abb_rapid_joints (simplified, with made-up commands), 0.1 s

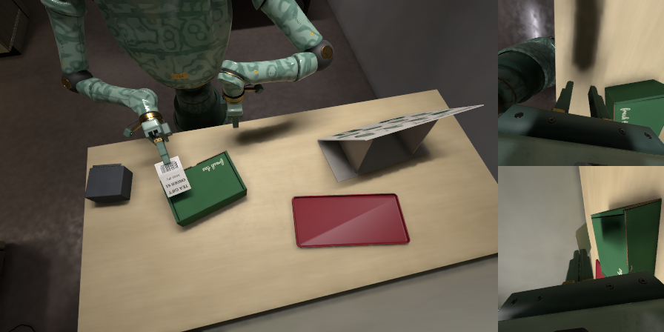R joints 23 25 -60 117 -15 -62 -12, 476 -30 175, 91 33 -26, -25 -9 -96, 0. L joints 44 51 -68 136 91 -119 28, 302 191 121, 7 0 -100, 100 3 7, 30. Torso joints 371. Base. Camera 787 194 853, -38 4 -92, 7 100 2
T_ROB_R: MoveAbsJ [22.6,25.5,-59.6,116.8,-15.2,-61.5,-12.0], v10, fine, tool0;
T_ROB_R: g_MoveTo 0.0;
T_ROB_L: MoveAbsJ [44.0,50.6,-67.9,136.3,91.1,-119.4,28.4], v10, fine, tool0;
T_ROB_L: g_MoveTo 29.6;
Set_torso [371.2];
Set_base [0.0,0.0,0.0];

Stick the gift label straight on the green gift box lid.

T_ROB_R: MoveAbsJ [27.5,19.3,-62.3,108.9,-14.2,-58.4,-13.7], v400, fine, tool0;
T_ROB_R: g_MoveTo 0.2;
T_ROB_L: MoveAbsJ [43.5,51.4,-67.3,136.1,90.7,-118.6,27.1], v40, fine, tool0;
